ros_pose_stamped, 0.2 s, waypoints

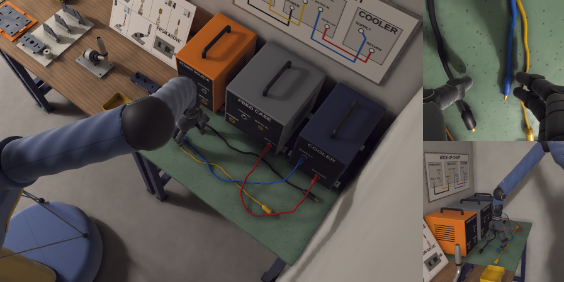R 535 -675 849, 4 6 -100, -79 61 0, 74, tips 0 -49 176, 15 47 178, -15 47 178. Base. Camera -155 -974 2281, 43 13 -90, 28 -96 -1
pose: {position: {x: 0.5354, y: -0.6746, z: 0.8488}, orientation: {x: -0.443, y: 0.896, z: 0.017, w: 0.032}}
gripper: {position: 0.0736}
thumb: {thumb_x: 0.0000, thumb_y: -0.0488, thumb_z: 0.1765}
index: {index_x: 0.0152, index_y: 0.0471, index_z: 0.1777}
middle: {middle_x: -0.0152, middle_y: 0.0475, middle_z: 0.1778}
base: {forward: 0.0000, left: 0.0000, turn_left: 0.000}

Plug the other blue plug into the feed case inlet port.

pose: {position: {x: 0.5279, y: -0.6680, z: 0.8471}, orientation: {x: -0.443, y: 0.896, z: 0.016, w: 0.033}}
gripper: {position: 0.0743}
thumb: {thumb_x: 0.0000, thumb_y: -0.0487, thumb_z: 0.1763}
index: {index_x: 0.0152, index_y: 0.0475, index_z: 0.1778}
middle: {middle_x: -0.0152, middle_y: 0.0481, middle_z: 0.1778}
